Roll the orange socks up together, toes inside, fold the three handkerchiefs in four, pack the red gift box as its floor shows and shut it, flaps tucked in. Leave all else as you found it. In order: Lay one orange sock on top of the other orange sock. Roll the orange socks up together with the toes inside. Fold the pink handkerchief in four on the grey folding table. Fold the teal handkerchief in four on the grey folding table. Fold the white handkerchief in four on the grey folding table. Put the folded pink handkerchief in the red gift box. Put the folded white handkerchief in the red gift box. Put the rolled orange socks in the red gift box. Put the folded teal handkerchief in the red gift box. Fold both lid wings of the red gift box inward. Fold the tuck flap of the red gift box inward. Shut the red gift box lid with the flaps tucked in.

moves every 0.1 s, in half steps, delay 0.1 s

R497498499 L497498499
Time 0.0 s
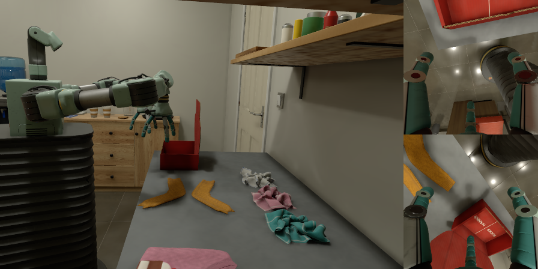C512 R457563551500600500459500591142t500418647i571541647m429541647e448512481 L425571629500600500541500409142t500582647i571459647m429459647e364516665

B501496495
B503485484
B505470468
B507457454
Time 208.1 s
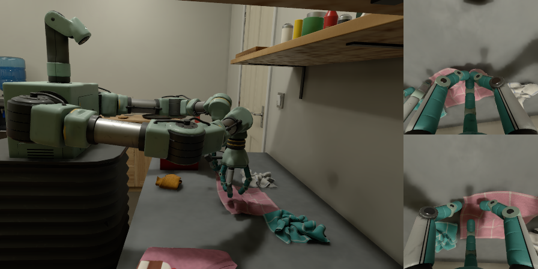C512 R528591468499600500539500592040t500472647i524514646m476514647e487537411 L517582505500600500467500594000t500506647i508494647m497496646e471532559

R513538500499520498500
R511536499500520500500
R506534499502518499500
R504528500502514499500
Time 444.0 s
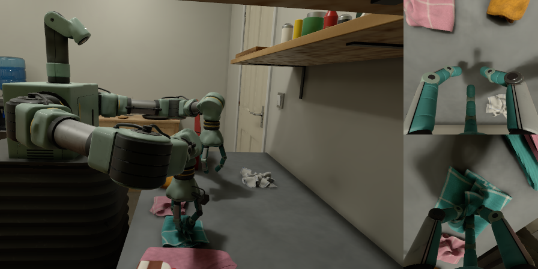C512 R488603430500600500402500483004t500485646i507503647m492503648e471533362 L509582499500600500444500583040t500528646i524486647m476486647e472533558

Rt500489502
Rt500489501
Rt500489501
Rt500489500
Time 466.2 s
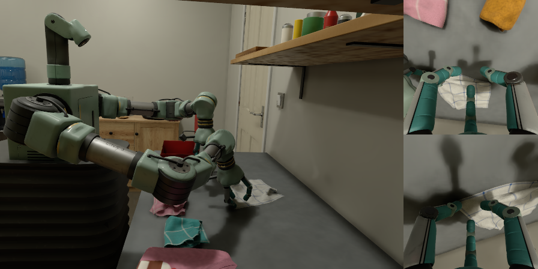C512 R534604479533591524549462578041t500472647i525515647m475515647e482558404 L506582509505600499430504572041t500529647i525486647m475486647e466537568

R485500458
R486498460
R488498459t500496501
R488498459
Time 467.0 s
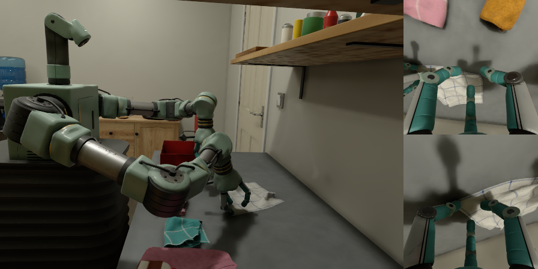C512 R530604468533591524549462578042t500471646i525515647m475515647e479559391 L506582509505600499430504572041t500529647i525486647m475486647e466537568

R489498459
R491498458t500497502
R489498459
R491500458
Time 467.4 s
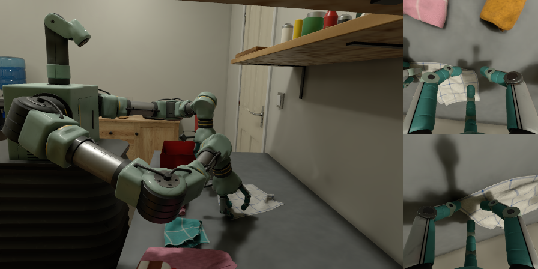C512 R529603461533591524549462578042t500471647i525515647m475515647e477560386 L506582509505600499430504572041t500529647i525486647m475486647e466537568

R492500460t500497501
R493500461
R494500463
R494500469t500496501
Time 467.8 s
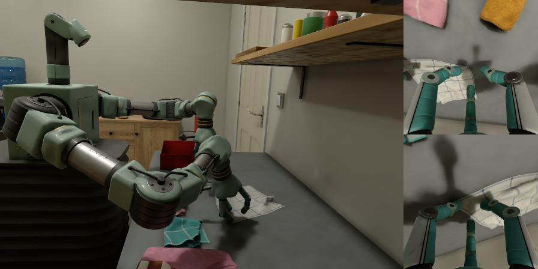C512 R528604455533591524549462578042t500472647i525515647m475515647e475560380 L506582509505600499430504572041t500529647i525486647m475486647e466537568

R495500476
hold
Rt500495501
hold
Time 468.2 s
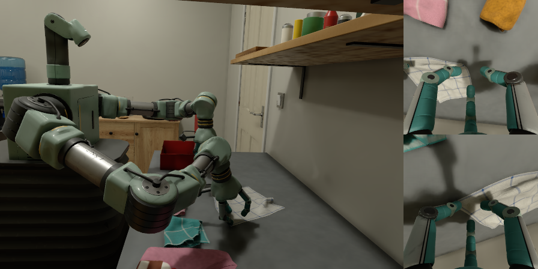C512 R528604451533591524549462578041t500472647i525515647m475515647e473560377 L506582509505600499430504572041t500529647i525486647m475486647e466537568

hold
L498502496498500496500
L498506492497500493500
Rt500495501 L500514487495500489500
L503520483495500485500
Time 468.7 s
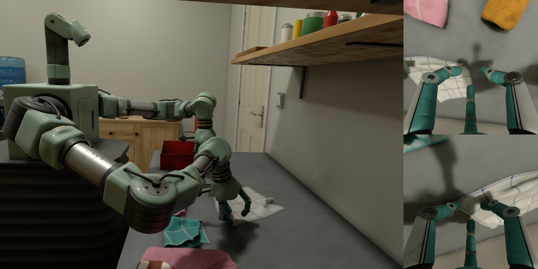C512 R528604451533591524549462578042t500471647i525515647m475515647e473560376 L506583508507600498431506572041t500529647i525486647m475486647e466537568

L505528478493500481500
L506532475492500477500
L506534475491500476500
L506534475490500474500
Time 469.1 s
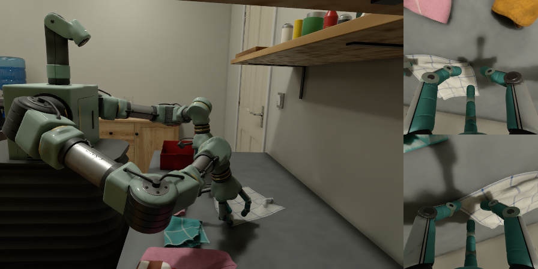C512 R528604451533591524549462578042t500471647i525515647m475515647e473560376 L507586505515599495432514571041t500529647i525486647m475486647e465543568

L506536475491500476500
L507538477491500476500
L508538479491500476500
Rt500495501 L509540481490500474500
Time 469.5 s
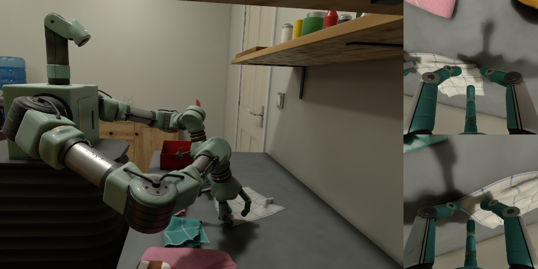C512 R528604451533591524549462578042t500471647i525515647m475515647e473560376 L509593501530595490435528570041t500529647i525486647m475486647e463551569

L507540481490500474500
L509540482491500476500
L517534485493500481500
L524526486496500486500
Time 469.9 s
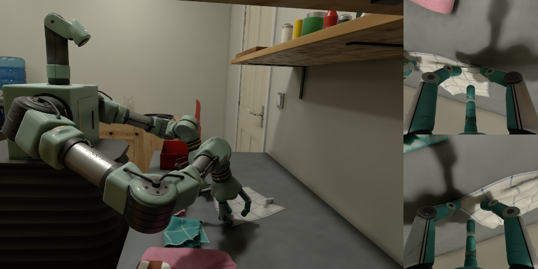C512 R528604451533591524549462578042t500471646i525515647m475515647e473560376 L511599498542590485439540568041t500529647i525486647m475486647e459559570

L532516489
L533508491
L530502493
L522498496
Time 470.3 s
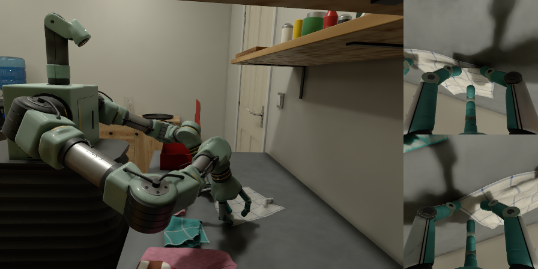C512 R528604451533591524549462578042t500471646i525515647m475515647e473560376 L516602497546588484441543568041t500529647i525486647m475486647e459563568

Rt500496501 L514496498
hold
hold
hold
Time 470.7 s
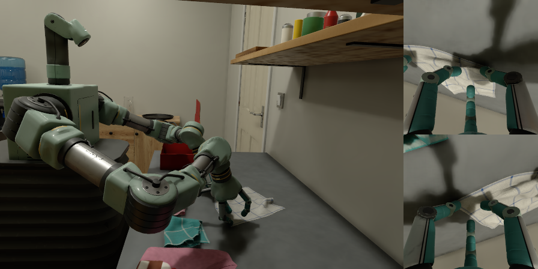C512 R528604451533591524549462578042t500471646i525515647m475515647e473560376 L519602496546587484441543568041t500529647i525486647m475486647e460563567

hold
L499498498
L499500498500502500500
L502502499
L502504499
L502504499502502499500
L502504499502504499500
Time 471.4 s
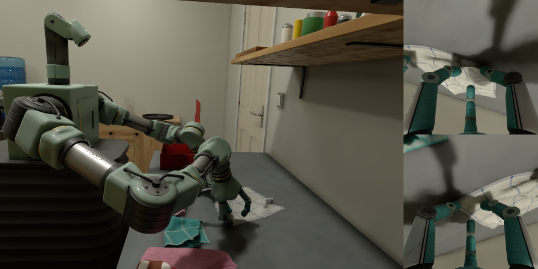C512 R528604451533591524549462578042t500471646i525515647m475515647e473560376 L519603496546587484441543568041t500529647i525486647m475486647e460564566

L502504499
L502504499t500501500
L502504499502502499500
R498498501t500497502 L497498499500500500500t500502500
